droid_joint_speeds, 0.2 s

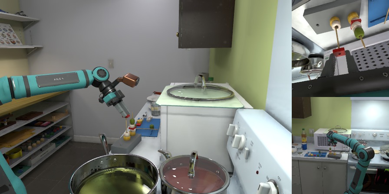R joints -38 -20 109 -33 71 62, 495 193 176, 59 -19 -78, 31 95 1, 27. Base. Camera 642 -783 491, -5 97 -23, 100 5 -2

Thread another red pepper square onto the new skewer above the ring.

[0.01, 0.00, 0.00, 0.00, -0.01, -0.01, 0.81, 0.000, 0.000, 0.00]
